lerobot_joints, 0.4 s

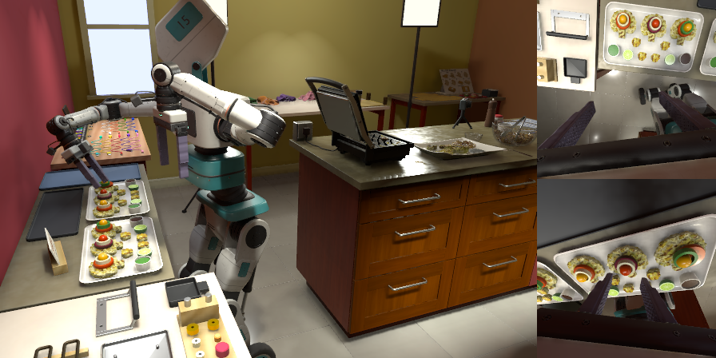R joints 86 46 -88 85 -62 95 -100, 422 -194 87, -40 33 -85, -64 -77 0, 56. L joints 128 72 -92 115 -63 115 -131, 331 340 277, 0 0 -100, 0 -100 0, 128. Torso joints 365. Base. Camera 749 1414 648, -54 -77 -34, -82 57 0
{"right_j1.pos": 85.9, "right_j2.pos": 46.2, "right_j3.pos": -87.7, "right_j4.pos": 84.9, "right_j5.pos": -62.0, "right_j6.pos": 95.2, "right_j7.pos": -100.4, "right_grip.pos": 44, "left_j1.pos": 128.3, "left_j2.pos": 72.0, "left_j3.pos": -92.2, "left_j4.pos": 115.0, "left_j5.pos": -63.1, "left_j6.pos": 115.1, "left_j7.pos": -131.0, "left_grip.pos": 100, "t1.pos": 365.2, "forward.pos": 0.0, "left.pos": 0.0, "turn_left.pos": 0.0}

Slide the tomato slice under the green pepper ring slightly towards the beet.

{"right_j1.pos": 92.8, "right_j2.pos": 58.2, "right_j3.pos": -90.0, "right_j4.pos": 103.1, "right_j5.pos": -71.7, "right_j6.pos": 93.0, "right_j7.pos": -92.5, "right_grip.pos": 57, "left_j1.pos": 128.1, "left_j2.pos": 72.2, "left_j3.pos": -92.3, "left_j4.pos": 115.3, "left_j5.pos": -63.3, "left_j6.pos": 114.9, "left_j7.pos": -131.1, "left_grip.pos": 100, "t1.pos": 367.3, "forward.pos": -0.1, "left.pos": 0.0, "turn_left.pos": 0.0}
